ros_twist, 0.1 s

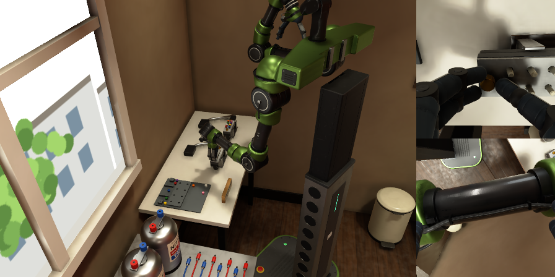R 275 -196 1626, 0 0 -100, 100 0 0, 126, tips 0 -75 146, 12 74 147, -12 74 147. L 525 126 957, -2 4 -100, 37 -93 -4, 11, tips 0 19 144, 12 -8 145, -12 -11 146. Base. Camera -663 1274 2261, 60 -56 -58, -71 -70 -5

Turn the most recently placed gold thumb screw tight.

right_twist: {linear: {x: 0.000, y: 0.000, z: 0.000}, angular: {x: 0.00, y: 0.00, z: 0.00}}
right_gripper: {position: 0.126}
right_thumb: {thumb_x: 0.000, thumb_y: 0.000, thumb_z: 0.000}
right_index: {index_x: 0.000, index_y: 0.000, index_z: 0.000}
right_middle: {middle_x: 0.000, middle_y: 0.000, middle_z: 0.000}
left_twist: {linear: {x: 0.003, y: -0.005, z: -0.005}, angular: {x: 0.00, y: 0.05, z: 1.99}}
left_gripper: {position: 0.006}
left_thumb: {thumb_x: 0.000, thumb_y: 0.000, thumb_z: 0.000}
left_index: {index_x: 0.000, index_y: 0.000, index_z: 0.000}
left_middle: {middle_x: 0.000, middle_y: 0.000, middle_z: 0.000}
cmd_vel: {linear: {x: 0.000, y: 0.000}, angular: {z: 0.00}}
